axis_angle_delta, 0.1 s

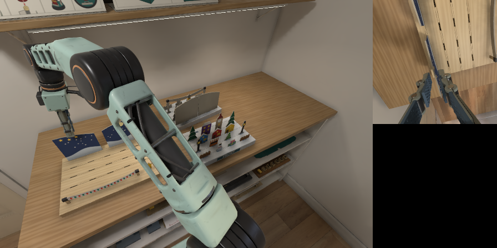R 608 292 179, 0 18 -98, -100 0 0, 18. Base. Head -27 43. Camera -6 97 637, 66 -33 -68, -45 -89 0

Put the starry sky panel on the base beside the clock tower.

position: 0.0 0.0 -0.4
head: 0.2 0.0
